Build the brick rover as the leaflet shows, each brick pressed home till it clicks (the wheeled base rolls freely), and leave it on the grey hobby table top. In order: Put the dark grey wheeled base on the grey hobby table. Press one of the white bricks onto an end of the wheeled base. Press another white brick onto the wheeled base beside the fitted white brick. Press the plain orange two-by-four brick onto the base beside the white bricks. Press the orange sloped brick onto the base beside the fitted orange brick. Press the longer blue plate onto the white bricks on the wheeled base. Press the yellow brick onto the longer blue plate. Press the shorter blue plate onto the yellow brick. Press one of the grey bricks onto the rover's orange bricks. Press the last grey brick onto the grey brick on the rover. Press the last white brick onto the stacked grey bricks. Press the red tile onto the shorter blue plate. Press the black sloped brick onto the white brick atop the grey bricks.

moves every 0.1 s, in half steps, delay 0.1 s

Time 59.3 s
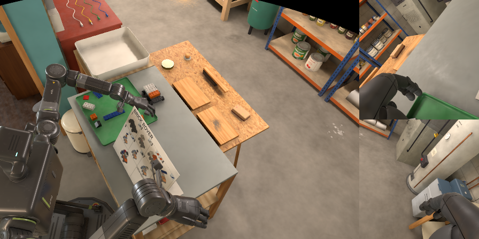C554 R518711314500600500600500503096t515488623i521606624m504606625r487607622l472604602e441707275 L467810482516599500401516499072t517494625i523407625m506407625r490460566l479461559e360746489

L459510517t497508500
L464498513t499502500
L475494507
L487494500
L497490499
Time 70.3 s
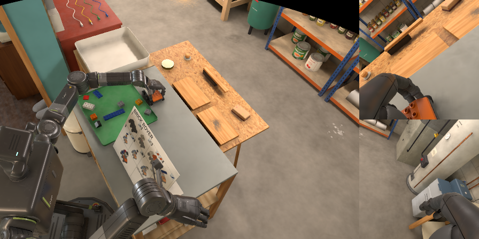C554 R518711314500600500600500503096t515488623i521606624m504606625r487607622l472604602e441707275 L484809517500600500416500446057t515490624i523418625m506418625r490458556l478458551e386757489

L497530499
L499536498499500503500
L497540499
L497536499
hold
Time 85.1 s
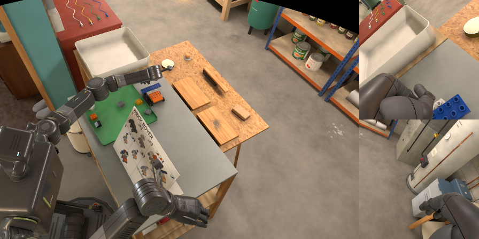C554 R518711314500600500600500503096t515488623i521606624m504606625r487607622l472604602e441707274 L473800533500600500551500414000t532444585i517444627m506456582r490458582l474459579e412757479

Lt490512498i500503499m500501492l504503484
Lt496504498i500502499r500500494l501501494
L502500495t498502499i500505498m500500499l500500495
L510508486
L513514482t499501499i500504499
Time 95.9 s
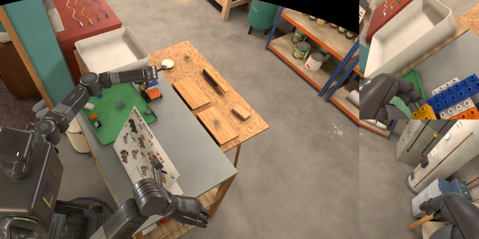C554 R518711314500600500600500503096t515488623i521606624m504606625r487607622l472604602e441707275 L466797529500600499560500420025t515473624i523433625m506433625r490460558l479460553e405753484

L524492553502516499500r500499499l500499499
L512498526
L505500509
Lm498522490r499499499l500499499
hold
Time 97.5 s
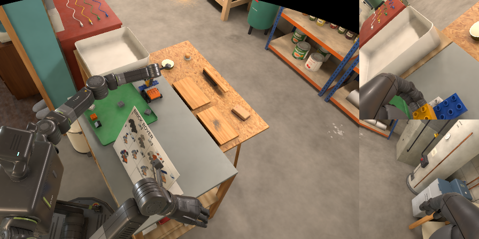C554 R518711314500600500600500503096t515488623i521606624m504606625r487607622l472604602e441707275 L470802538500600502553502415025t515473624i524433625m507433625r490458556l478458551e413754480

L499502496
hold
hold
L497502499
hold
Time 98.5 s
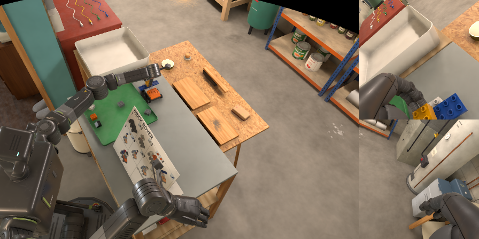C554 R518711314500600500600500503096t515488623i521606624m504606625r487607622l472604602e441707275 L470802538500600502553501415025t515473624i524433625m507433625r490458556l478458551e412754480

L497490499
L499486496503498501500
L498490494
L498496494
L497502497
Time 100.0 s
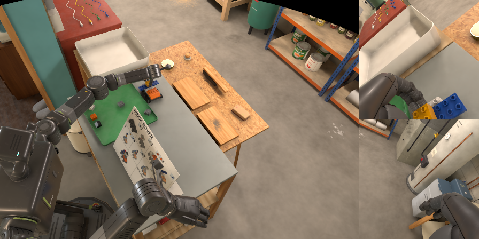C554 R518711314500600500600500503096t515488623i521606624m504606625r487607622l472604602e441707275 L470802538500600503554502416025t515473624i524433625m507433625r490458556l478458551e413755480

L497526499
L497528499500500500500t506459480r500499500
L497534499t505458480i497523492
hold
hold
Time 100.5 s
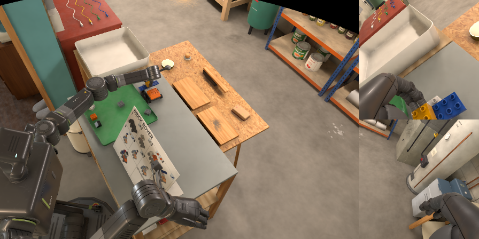C554 R518711313500600501600500503096t515488623i521606624m504606625r487607622l472604602e441707275 L470803537501600504553503415025t516473624i524433625m507433624r490457556l478458551e413756479

L498520501
L498510501
L496502501
L496496501
hold
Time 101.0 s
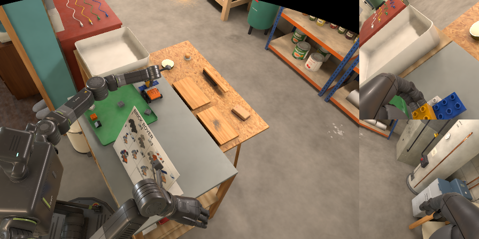C554 R518711314500600500600500503096t515488623i521606624m504606625r487607622l472604602e441707275 L470803538500600503553503415025t516473624i524434625m507433624r490457556l478458551e413755479

hold
hold
hold
hold
hold
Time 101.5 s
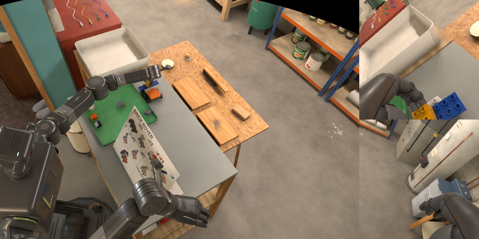C554 R518711314500600500600500503096t515488623i521606624m504606625r487607622l472604602e441707275 L470803538500600503553503416025t516473624i524434625m507433624r490457556l478458551e412755480

hold
L497496499t502477492i498511496m499511496
Lt499500500i500501500m500501500
L497494499t500501500i500499500m500499500
L499492496t500501500i500498500m500498500
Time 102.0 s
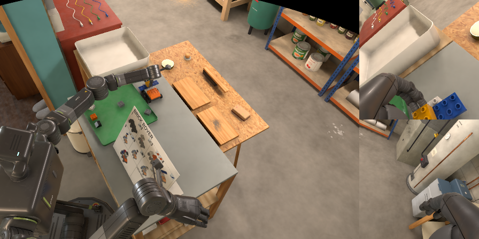C554 R518711314500600500600500503096t515488623i521606624m504606625r487607622l472604602e441707275 L470803538500600503554503416029t515476624i524433625m507433625r490457556l478458551e412755480

L499492496t500500499i500498500m500498500
L499488498t500501500i500497500m500498500
L497470499t500508500i500492500m500492500r500501502l500501503
L497456499m499491500r500502506
L497460497t500505500i500495500m499494500r500501505l501502506
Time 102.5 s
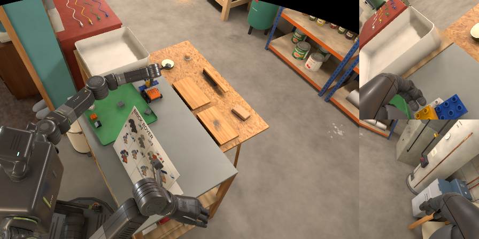C554 R518711314500600500600500503096t515488623i521606624m504606625r487607622l472604602e441707274 L470800538500600503554502416039t515480624i524426625m507427625r490458557l478459552e413754480

Lm499499500r500501503
Lr500500502l500500503
Lr500500502l500500502
Lr500500502l500500502
Li499499500m500501500
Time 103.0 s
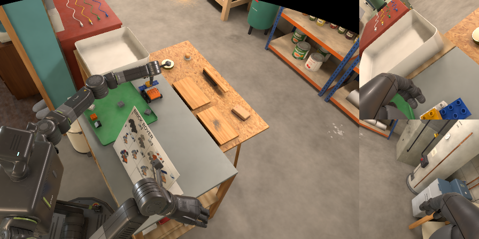C554 R518711314500600500600500503096t515488623i521606624m504606625r487607622l472604602e441707275 L470796538500600503554502416045t515483624i524424625m506423625r490459563l478460558e412753480

Lt500506501i498491501m499511495
Lt500517501i495481501m499527479r500500501
Lt500525500i495478500m500529463
Lt500523498i494480497m500520459r500500502
Li495489497m501508475
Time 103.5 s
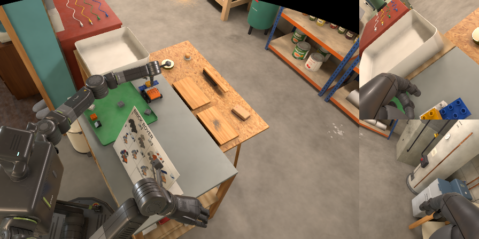C554 R518711314500600500600500503096t515488623i521606624m504606625r487607622l472604602e441707275 L470796538500600503553502416061t515503625i519402626m505453596r490459565l478461559e412753480

Lm501501487r500501501
Lm500501494
hold
hold
Lm500500499
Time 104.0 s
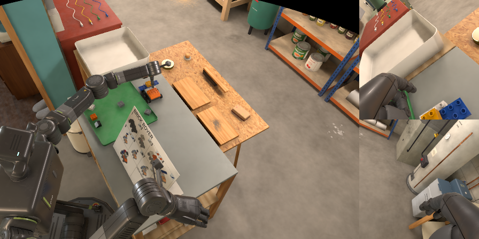C554 R518711314500600500600500503096t515488623i521606624m504606625r487607622l472604602e441707275 L470796538500600503554502416072t515512623i515395624m506457574r490460566l478461559e412753480

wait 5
L473498495500512500500t500497501i500509502e453498524
L443498491500526500500t500491502i500514502e397496545
L408500487500540500500t500489501i500516497
L390500481498550501500t500488501i500512493
L379500479498554501500t500491498i500510486
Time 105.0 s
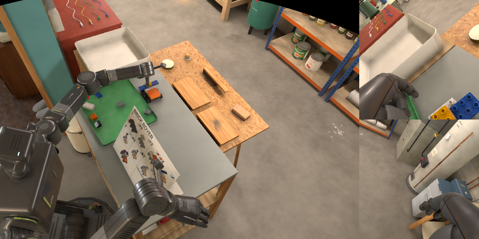C554 R518711314500600500600500503096t515488623i521606624m504606625r487607622l472604602e441707274 L459797537500600503538503407054t515503625i515411624m506457574r490460566l478461559e389752489

L378500477498558501500t500491493i501511486
L378506477498558501500t500489485e329484493
L378514477499558503500t501489484i501503495
L381526478498558501500t501491489i500498500
L382534480498558501500t500494498i501506498m500500499r500500499
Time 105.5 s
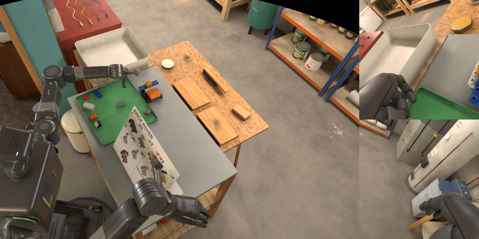C554 R518711314500600500600500503096t515488623i521606624m504606625r487607622l472604602e441707275 L431799532500600503492503400031t516486610i516424608m506457574r490460566l478461559e348748487

L384544481496558501500t500500499i500501500m501500500r500499500e364490440
L389548482496558501500t500498499i500502499e379494434
L391550483498558501500t501491496i501505498m500500498r500499498l501500499e395496430
L396548483498556501500t500499499i500499500m500500501r500500501l501500501e414492434
L409540485498548501500
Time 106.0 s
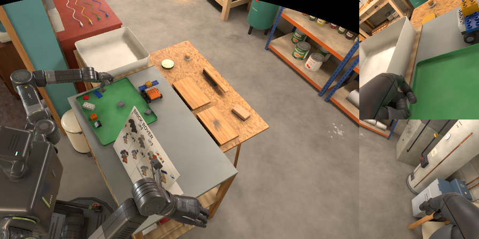C554 R518711314500600500600500503096t515488623i521606624m504606625r487607622l472604602e441707275 L407809528500600501451501413024t516480607i517427607m507457574r490459565l478460559e324746475

L427530489499538498500m500500501
L457520493500524500500t500502500
L482514496
hold
hold
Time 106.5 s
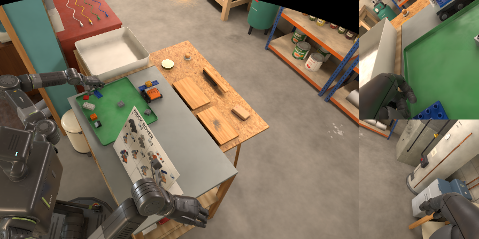C554 R517711314500600500600500503096t515488623i521606624m504606625r487607622l472604602e441707275 L392817526500600500430500429026t516482607i516425607m506457574r490459567l479461560e314745466

hold
hold
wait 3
L504498499
hold
hold
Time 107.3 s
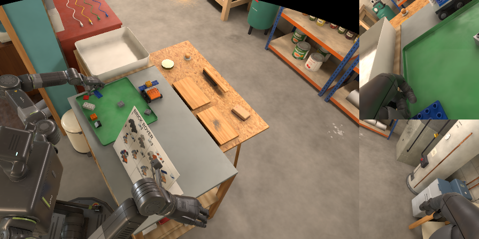C554 R517711314500600500600500503096t515488623i521606624m504606625r487607622l472604602e441707275 L392817526500600500430500429026t517482607i516425607m506457574r490459567l479461560e314745466

hold
L499512498
L500524500
L502528499
L502522499
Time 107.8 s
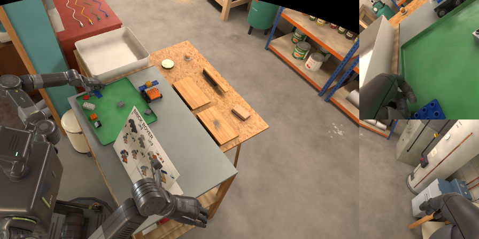C554 R517711314500600500600500503096t515488623i521606624m504606625r487607622l472604602e441707275 L392820527500600500430500429026t517482607i516425607m506457574r490459567l479461560e315746467

L501512497
L501506497
hold
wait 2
Lt500495500i500505501
hold
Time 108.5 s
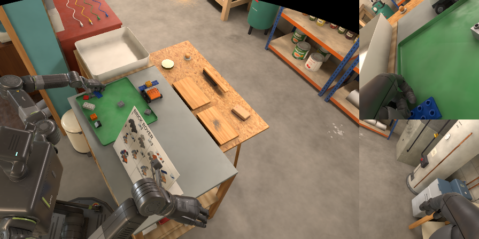C554 R517711314500600500600500503096t515488623i521606624m504606625r487607622l472604602e441707275 L392822527500600500430500429026t516482607i516425607m506457574r490459567l479461560e315747467

hold
L499500498i500505500
Li500505500
Lt501499500i501505500
Li500500501
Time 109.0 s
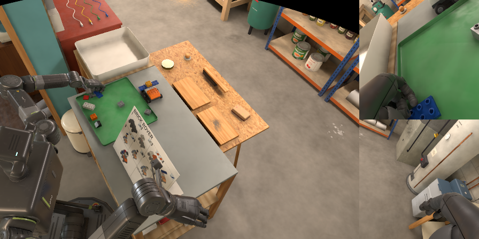C554 R518711314500600500600500503096t515488623i521606624m504606625r487607622l472604602e441707275 L393822527500600500430500429017t516477607i517432607m506457574r490459567l479461560e315747467

Lt501496498i501504498m500500499r500500498l500500499
Lt500491496i501509496m500500497r500500497l500500497
Lt500487495i502513494
L504488499m500500497r500500497l501500497
L508468499500498500500t501486495i503514494m500500497r500500497l501500498
L533452503500486500500m500500497l501500498e510492509
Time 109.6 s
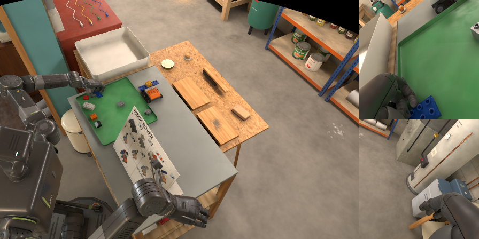C554 R517711314500600500600500503096t515488623i521606624m504606625r487607622l472604602e441707275 L393822527500600500430500429016t517475606i517433607m506456571r490460563l479460557e315746467

L569448508500466500500m500500497r500500497l500500498e539500535
L607452513500448500500e574510562
L628456518500438500500m500500497r500500497l500500498e606514578
L637460519502434499500e631516581
L637462519502432499500m500500497r500499497l500499498e650514576
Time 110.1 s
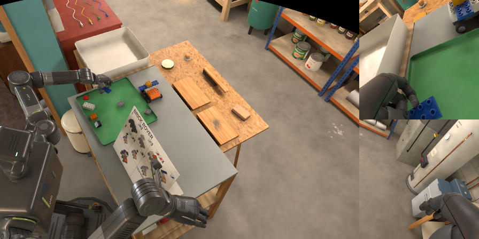C554 R517711314500600500600500503096t515488623i521606624m504606625r487607622l472604602e441707275 L412811529500600499457499410015t517475607i519433608m506456566r490460559l479460554e333748480

L635462518503432501500e660516564
L632464517501432502500e676518549
L635462518502432499500m500499499r500499499l500499499
L634464516502432499500
L627464515502436499500
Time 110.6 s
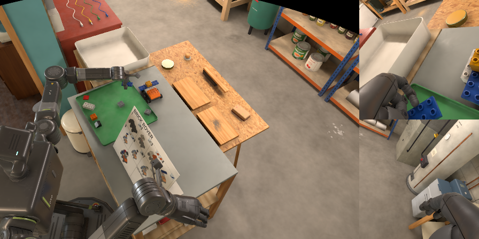C554 R518711314500600500600500503096t515488623i521606624m504606625r487607622l472604602e441707274 L444803534500600500511500401016t517475607i519433608m506456564r490459557l478459552e374751490

L614468513501444502500m500499499r499499499
L596474511501452502500
L576480508502464499500
L551490505502474499500
L525496504502486499500
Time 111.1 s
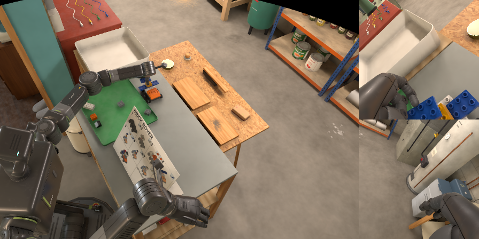C554 R518711314500600500600500503096t515488623i521606624m504606625r487607622l472604602e441707274 L468797537500600499549500413016t517475607i519433608m506455562r490458556l478459551e410752481

hold
L497498499
hold
hold
hold
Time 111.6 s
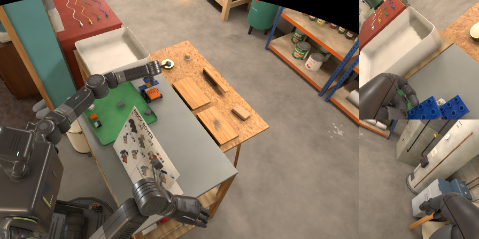C554 R518711314500600500600500503096t515488623i521606624m504606625r487607622l472604602e441707274 L470798538500600500553500415016t517475607i519433608m506455562r490458556l478459551e413752479

hold
hold
L495496498
hold
L495496498
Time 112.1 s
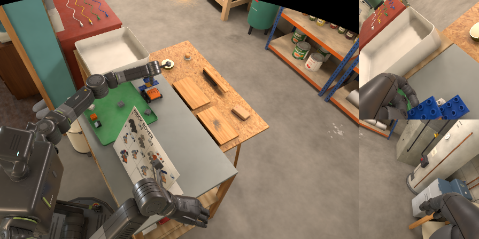C554 R518711314500600500600500503096t515488623i521606624m504606625r487607622l472604602e441707274 L470798538500600500553500415016t517475607i519433608m506455562r490458556l478459551e413752480

hold
hold
L496510500500496496500
L494522500501492491500
L494526500
L497518497
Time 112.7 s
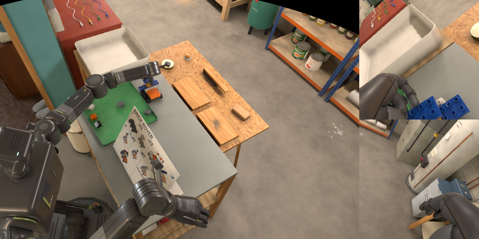C554 R518711314500600500600500503096t515488623i521606624m504606625r487607622l472604602e441707274 L470801538503600500555499417016t517475607i519433608m506455562r490458556l478459551e411753480

L499510496
L499504496502500499500
L497502499
L497502499
hold
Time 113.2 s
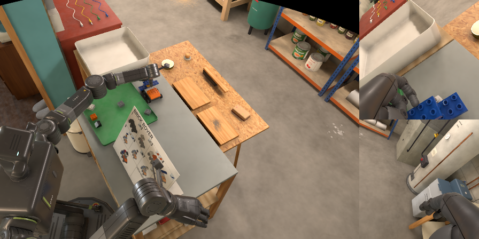C554 R518711314500600500600500503096t515488623i521606624m504606625r487607622l472604602e441707274 L470803538504600501556499417016t517475607i519433608m506455562r490458556l478459551e411754481

hold
hold
L499498496t500493497i500508497
Lt500500501i500501500
Lt500501500i500499500
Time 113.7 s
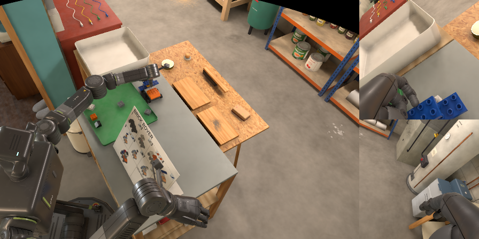C554 R518711314500600500600500503096t515488623i521606624m504606625r487607622l472604602e441707274 L470803538504600501556499417016t517475607i518433608m506455562r490458556l478459551e411754481

Lt500502500i500498500
Lt500503500i500497500
L497496499t500503500i500497500
Lt498507500i499493500m500501504r500500503l500501502
Lt498505500i498494500m500502507r500501504l501502505
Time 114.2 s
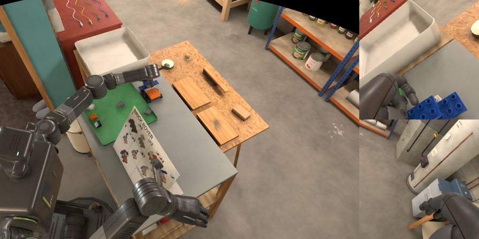C554 R518711314500600500600500503096t515488623i521606624m504606625r487607622l472604602e441707274 L470804538504600501556499417023t517479607i518428608m506455563r490458556l478459552e411754481

Lt499503500m500501508r500502507l500501504
Lm500501507
L499486496m500500505r500500504l500500502
L499470496499500503500r500500502
L500452494498500505500r500500502
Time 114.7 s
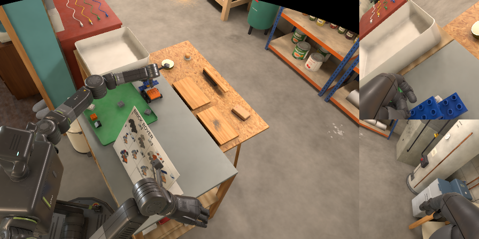C554 R518711314500600500600500503096t515488623i521606624m504606625r487607622l472604602e441707274 L470802538503600501556499417028t516483607i516424608m506457573r490459564l478460557e411753481

L500446494498500507500m500500501r500500502l501500502
L500454494r500500502
L499474496
Ll500501501
hold
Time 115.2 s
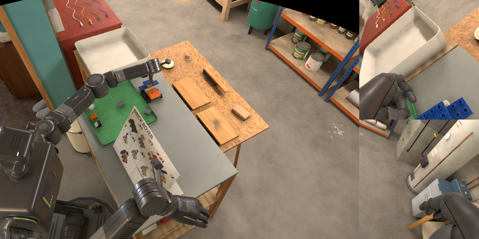C554 R518711314500600500600500503096t515488623i521606624m504606625r487607622l472604602e441707274 L470794537500600500556500417028t516483607i516424608m506457574r490460566l479460559e413751479

hold
Li500499500
Lt515493503i500493502m500500506r500500501
Lt537476501i501473509m498489531r500502514l501502505
Lt550455490i505448500m497447551r497477546l497493529
Lt540440475i506444487m498403530r493426548l488457544
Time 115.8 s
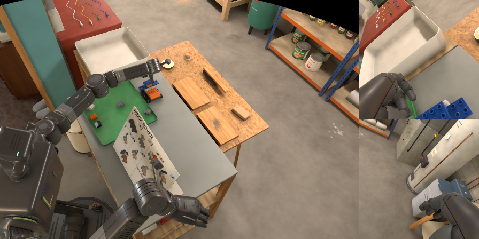C554 R518711314500600500600500503096t515488623i521606624m504606625r487607622l472604602e441707274 L470794537500600500556500417026t531476610i516415612m506457584r490461569l478462560e413751479

L497496499t511438467i508464484m500402496r493396514l478427528
Lt490454473i507485489m501438476l481427500
Lt486475485i504496496m501487491r500469486l495454483
Lt491494498i498509509m500507506r500496497l500488492
Lt494514510i491537525m499547521r501522514l502503502
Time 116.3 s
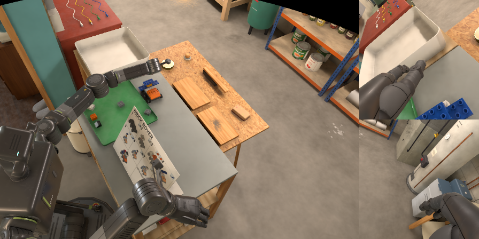C554 R518711314500600500600500503096t515488623i521606624m504606625r487607622l472604602e441707274 L470794537500600500556500417028t561398574i526359600m504352608r483361603l459382590e413751479

Lt488529514i490570528m500588499r504572510l506536515
Lt476542508i495576516m502589467r506594476l515570496
Lt468543496i500558502m503558452r506571454l516569469
Lt475531493r503529452l507544459
Lt486516496i500505499l505511470
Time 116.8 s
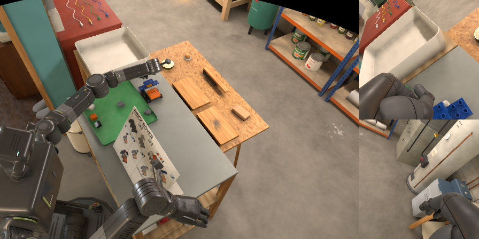C554 R518711314500600500600500503096t515488623i521606624m504606625r487607622l472604602e441707274 L470794537500600500556500417000t532444585i517446626m506455584r489458580l472458580e413751479

Lt494504498i500503499m500501494
L497498497t498502499i500503499m500500496l501499496
L500504496t498502498l501500498
L502510493i500502499
L502514495
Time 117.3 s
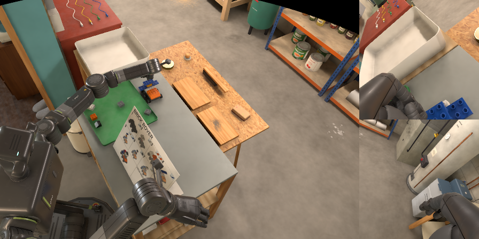C554 R518711314500600500600500503096t515488623i521606624m504606625r487607622l472604602e441707274 L470795537500600500556500417000t522455581i517451625m506456575r490460566l478461560e414751479

L499514496i500501500
L499518498i500502500
L497522497
L497522497i500501500e504504500
L497522499i499496501
